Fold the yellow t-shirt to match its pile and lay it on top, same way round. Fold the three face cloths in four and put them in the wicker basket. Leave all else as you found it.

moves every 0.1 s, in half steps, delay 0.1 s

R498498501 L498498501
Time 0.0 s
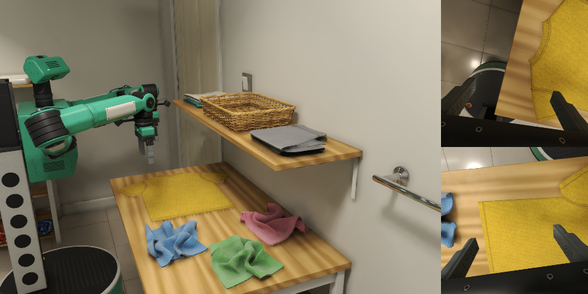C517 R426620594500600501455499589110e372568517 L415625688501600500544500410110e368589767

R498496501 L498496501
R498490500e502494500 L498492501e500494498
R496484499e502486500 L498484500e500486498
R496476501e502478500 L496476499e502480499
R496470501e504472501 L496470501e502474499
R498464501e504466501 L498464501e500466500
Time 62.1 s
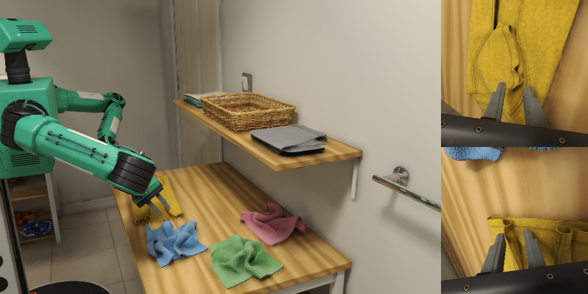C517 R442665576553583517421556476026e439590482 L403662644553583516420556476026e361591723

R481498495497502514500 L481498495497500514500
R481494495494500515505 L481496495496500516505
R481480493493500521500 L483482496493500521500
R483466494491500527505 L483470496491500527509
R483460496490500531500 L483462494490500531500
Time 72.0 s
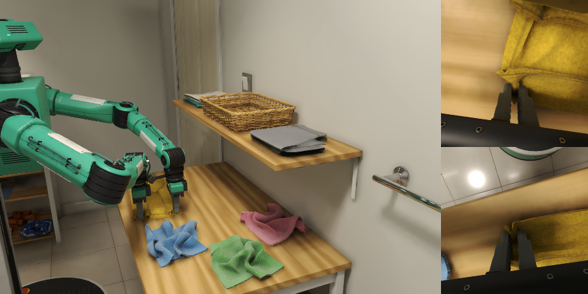C517 R420670573501600500471500596011e422596482 L453669582500600500471500596010e394589651

R497504505
hold
hold
hold
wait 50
R495490503 L496490507500500500500
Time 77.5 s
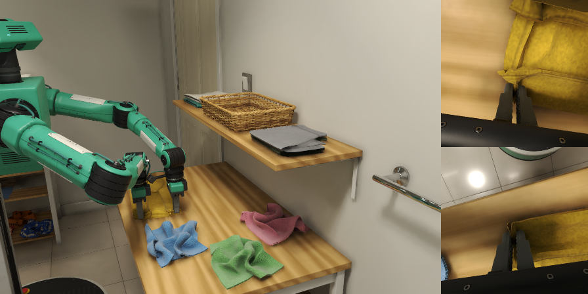C517 R419670574501600500472500596007e423596483 L453669583500600500471500596006e394589651

R495474505 L496474509
R494464509e508482508 L497464512498500500500
R493460511498500500500 L495460511
R494460515 L492460516496500499500
R493462519496500499500 L491462518496500499500e498476534
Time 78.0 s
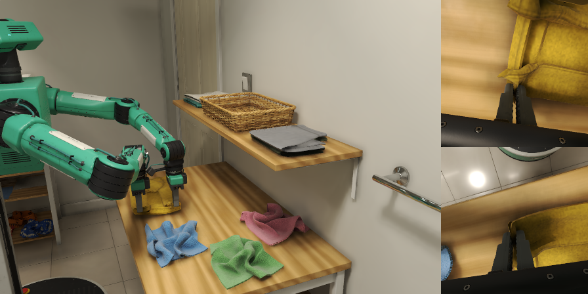C517 R419663575500600499471501596007e424593484 L452662585500600499471501596005e395585656

R492464525494500499500 L492464523494500499500
R489466528 L491464527494500499500
R490466531494500499500 L490466533495500497500
R490466533494500499500 L488466532493500496500
R487468536494500499500 L487468536492500498500
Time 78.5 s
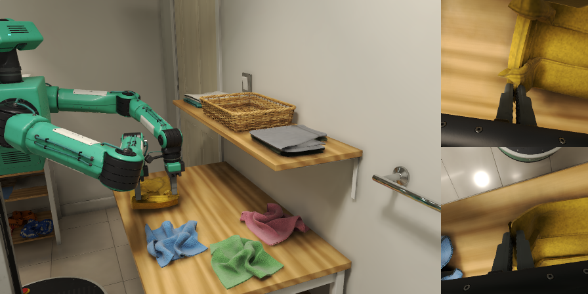C517 R417654582502600495472506596007e429591492 L450653592502600494472507596005e394580667

R486470538492500498500 L486470540492500498500
R487472542493500496500 L485472542490500498500
R485474544493500496500 L485474544490500498500e482488557
R485476546490500498500e519488571 L485476546490500498500
R484478548490500498500e517488574 L484476548488500497500
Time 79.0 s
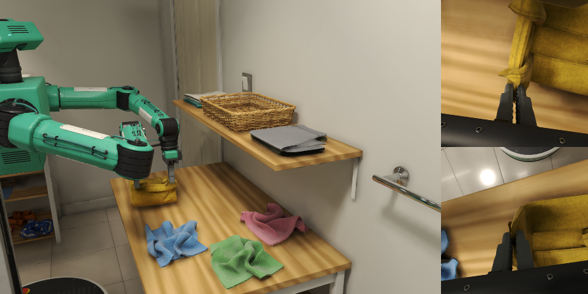C517 R414646593504599488472512595007e434590507 L447646603505599486472515595005e390577683

R485480550491500496500e512492575 L483480551488500497500
R483482551490500498500e510488577 L485482554488500497500
R483486553490500498500e511466581 L483484553488500497500
R485486554491500496500e508456582 L483488553488500497500
R485488554491500496500e504448583 L483490553489500495500
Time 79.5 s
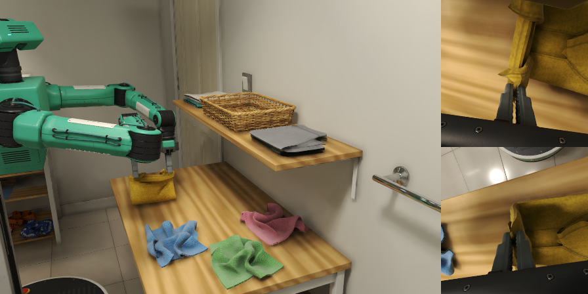C517 R410642606506598479472522594007e438584528 L443641616507597475473526593005e382576700

R483490553490500498500e498458582 L482490555489500495500
R483494553492500498500e491480578 L483494553488500497500
R483498553492500498500e489480576 L483498553488500497500
R485500552491500496500e484468581 L483500553488500497500
R485500554491500496500e480478582 L483502553488500497500
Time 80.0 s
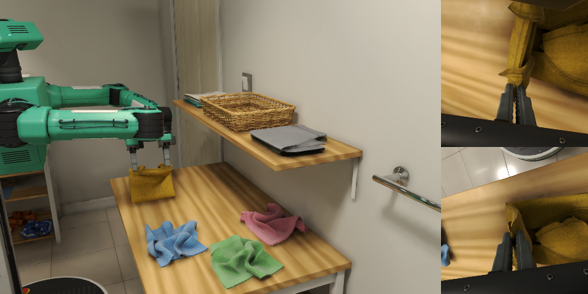C517 R406641621509595471473530591007e437575550 L439640631511593465474537589005e370578715

R485500552491500496500e477494575 L483500553489498495500
R484510548492500498500e478508565 L482510549488500497500
R486508548492500498500e475488566 L486506548488500497500
R485510546492500498500e472476569 L485512546488500497500
R487510544493500496500e469490565 L485514546490500498500e473512516
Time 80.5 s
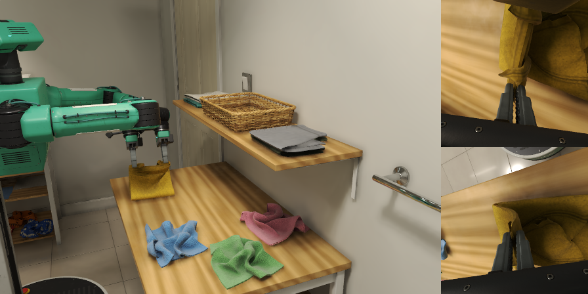C517 R402643635511592462474539588007e431571569 L435642645513588455475547584005e356583727

R487514542493498496500e469508556 L487512542491500496500e460518521
R486520538492498498500e470518552 L486520538491500496500e460526519
R489520536494500499500 L486522538493500496500
R490522533495500497500 L489522534492500498500
R490524531495500497500 L488522530492500498500
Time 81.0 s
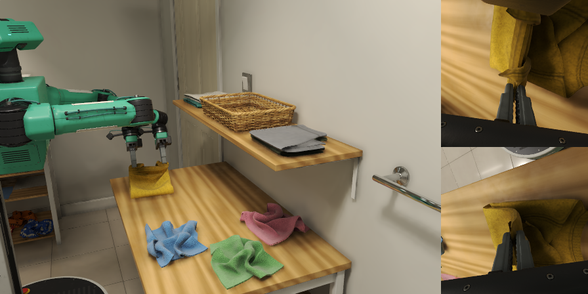C517 R399648646513589456474546585007e423572585 L432647656516583447476555580005e345587733

R491526527496500499500 L491524529494498499500
R492526525496500499500 L490526524494500499500
R493526521 L493528521494500499500
R494528517497500497500 L494530517
R495530513 L495530513499500498500
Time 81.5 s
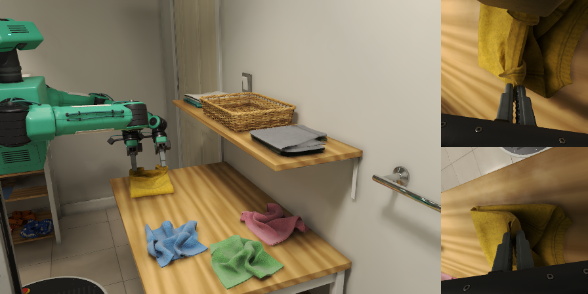C517 R397655653514587452475550583007e416578594 L430655664517580442477560576005e338593735

R496532509 L495530511499500498500
R497532505500500500500 L496532507e499512498
R500530502 L497530503
R498518500 L498518500500500500500
Re492500508
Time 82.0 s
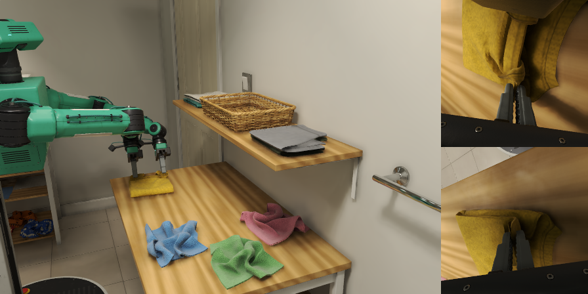C517 R396664656515586451476551582007e412584598 L429663666518579441477561576005e337596735

hold
R499498498
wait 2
R501498496 L501498496
hold
R501498496
